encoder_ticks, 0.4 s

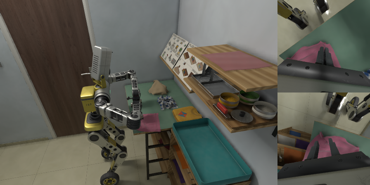R joints 92 48 -107 130 80 -77 52, 318 -159 842, 0 0 -100, -51 86 0, 33. L joints 89 18 -102 111 85 -79 48, 337 11 845, 0 0 -100, 72 69 0, 4. Torso joints 365. Base. Camera 199 -1208 1826, 12 84 -53, 99 -17 -5
3091,2600,825,3526,2962,1171,2639,33,3064,2248,887,3316,3016,1150,2593,4,365,0,0,2048

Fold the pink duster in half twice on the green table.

3080,2593,823,3521,2952,1175,2681,33,3059,2248,881,3304,3010,1156,2544,7,364,0,0,2048
